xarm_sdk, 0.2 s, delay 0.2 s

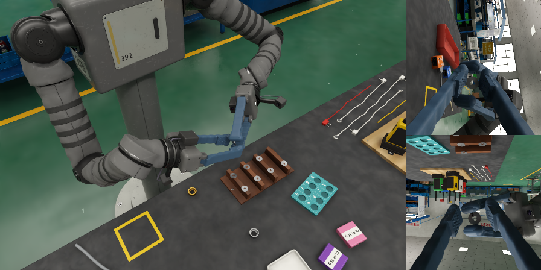R 481 21 1037, 19 91 -37, -98 13 -18, 36. L 483 40 1045, 60 -80 -3, -19 -19 96, 18. Camera 798 -317 1600, -52 41 -75, 61 79 0
right.set_servo_cartesian([481.2, 20.8, 1036.8, -154.2, 65.9, -73.6])
right.set_gripper_position(246)
left.set_servo_cartesian([483.3, 40.4, 1044.6, 92.1, -15.4, 36.3])
left.set_gripper_position(120)

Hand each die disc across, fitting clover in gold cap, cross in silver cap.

right.set_servo_cartesian([480.8, 20.5, 1036.7, -154.2, 65.9, -73.7])
right.set_gripper_position(96)
left.set_servo_cartesian([483.2, 40.4, 1044.6, 92.1, -15.3, 36.3])
left.set_gripper_position(94)
